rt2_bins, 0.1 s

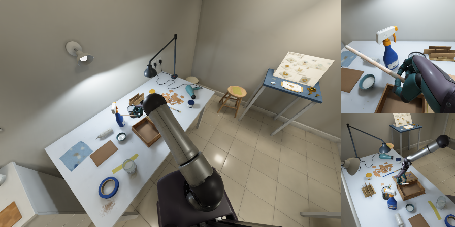R 640 292 144, -36 55 -75, 83 55 0, 0, tips 18 36 106, 19 57 107, 6 45 63, -10 43 55, -22 42 51. Base. Camera 19 139 848, 64 -14 -76, -21 -98 0

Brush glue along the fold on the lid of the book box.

0 123 125 127 131 130 128 254 128 128 128 128 128 128 128 128 128 128 128 128 128 128 128 128 128 128
